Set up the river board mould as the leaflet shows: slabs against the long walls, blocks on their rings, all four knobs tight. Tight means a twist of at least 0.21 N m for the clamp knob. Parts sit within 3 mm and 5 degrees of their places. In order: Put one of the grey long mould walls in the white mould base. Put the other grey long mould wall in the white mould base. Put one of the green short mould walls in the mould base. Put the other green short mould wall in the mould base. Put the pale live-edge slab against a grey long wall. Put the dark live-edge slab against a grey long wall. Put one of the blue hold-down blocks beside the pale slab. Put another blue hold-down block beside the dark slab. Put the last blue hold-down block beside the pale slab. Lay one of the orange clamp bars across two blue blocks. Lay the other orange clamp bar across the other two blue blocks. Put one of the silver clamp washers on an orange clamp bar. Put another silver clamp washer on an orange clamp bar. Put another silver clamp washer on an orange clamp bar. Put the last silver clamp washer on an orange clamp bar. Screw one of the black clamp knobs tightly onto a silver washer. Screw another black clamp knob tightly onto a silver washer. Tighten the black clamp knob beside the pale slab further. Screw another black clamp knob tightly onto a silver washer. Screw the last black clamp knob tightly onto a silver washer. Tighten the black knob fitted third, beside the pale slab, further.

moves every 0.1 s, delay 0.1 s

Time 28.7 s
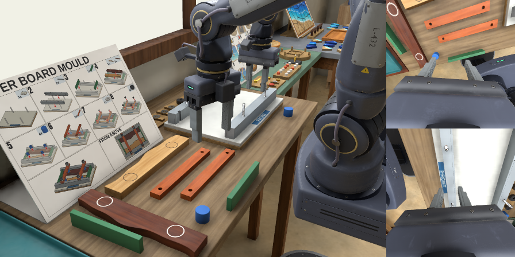C527 R549602517499600500414499550036e615503532 L512595421500600500580500560070e566499378

R525468530499515499500 L520517504501533500466
R530483536499519500500 L520518504501533500500
R532495537500520500500 L519517504500532500500
R532499538501520499500 L520517504500533500500
R531499538500520499500 L519517504500533500500
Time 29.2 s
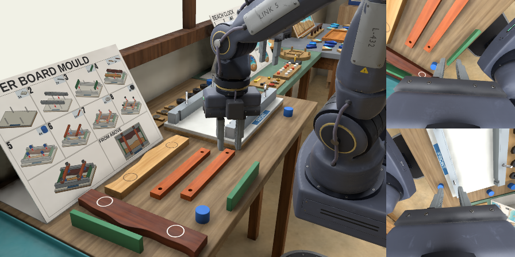C527 R559588530499600500428500569036e633499525 L521603423501600500599499511026e566499378

R531500538500520500500 L519517504500532500500
R532500539501520500500 L517518504500528500500
R531500537501520500500 L513519502501520500500
R530499537500520500500 L507517501501511500500
R530499538500520500500 L503511500500505500500
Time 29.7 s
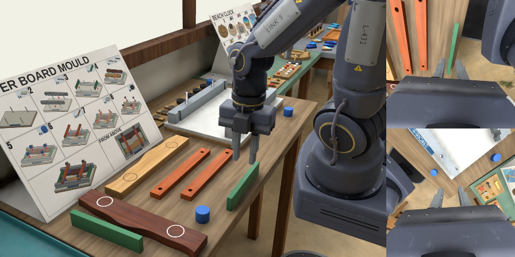C527 R576588552500600500460500591036e641498519 L530613425500600500590500455026e562499381

R531499538500519499500 L501504500
R531500538501519499500 L501501499
R528500533501518500500
R523500526501515500500 L500500500
R516499518500510500500 L500500500
